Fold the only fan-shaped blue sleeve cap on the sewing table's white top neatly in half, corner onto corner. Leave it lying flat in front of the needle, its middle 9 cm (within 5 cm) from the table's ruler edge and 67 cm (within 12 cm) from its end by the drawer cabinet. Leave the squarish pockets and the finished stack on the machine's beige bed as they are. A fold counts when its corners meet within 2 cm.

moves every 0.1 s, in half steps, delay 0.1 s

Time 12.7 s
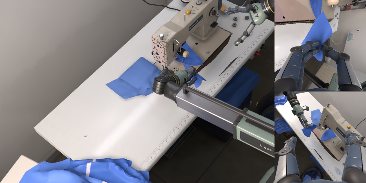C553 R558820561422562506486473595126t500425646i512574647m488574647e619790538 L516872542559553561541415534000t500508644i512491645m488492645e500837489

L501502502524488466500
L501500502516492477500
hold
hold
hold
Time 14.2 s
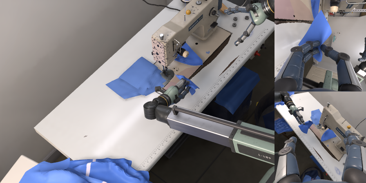C553 R558820561422562506486473595126t500425646i512574647m488574647e619790538 L507877531563531571520405523000t500508644i512492645m488492645e489853475

L462548455484500515500
L466544460473500522500
L467542464468500528500
L470538469469500530500
L475534470470500527500
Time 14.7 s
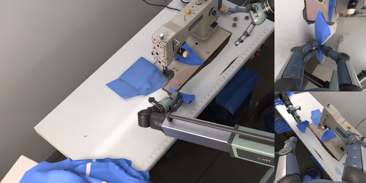C553 R558820561422562506486473595126t500425646i512574647m488574647e619790538 L498888522558547566531412535000t500508644i512492645m488492645e484853470

L478528473474500524500
L481522476476500519500
L485518484484500515500
L488514487488500510500
L493508491493500506500
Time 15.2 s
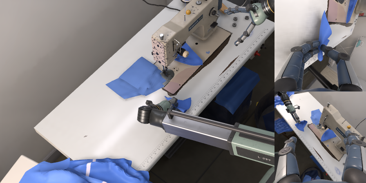C553 R558820561422562506486473595126t500425646i512574647m488574647e619790538 L493895516549568555545426551000t500508644i512491646m488492645e485849470

hold
hold
hold
R493506498500496500500t500505500i500494500m500494500
R486512494500492500500t500512500i500488500m500488500
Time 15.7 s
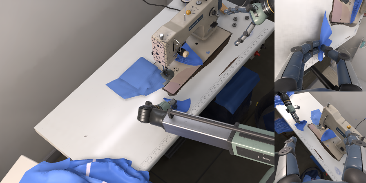C553 R558820561422562506486473595126t500425646i512574647m488574647e619790538 L492897515547570553546429553000t500508644i512491646m488492645e485848470

R474522489502488499500
R469528486502486499500t500510499i500490499m500490499
R460534482502484499500t500507500i500489500m500489500
R455540480502484499500t500506500i500489500m500489500
R450546477502484499500t500506500i500488500m500488500
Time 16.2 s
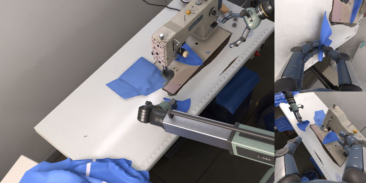C553 R552826558422562499477472593099t500440646i512556647m488556647e614794539 L492897515547570553546429553000t500508644i512491646m488492645e485848470

R450550477502482499500t500506500i500489500m500489500 L500498500
R447554476502482499500t500507500i500489500m500489500
R448556477502480499500t500508500i500488500m500488500
R447556476502480499500t500509500i500488500m500488500
R448556477502480499500t500509500i500495500m500495500
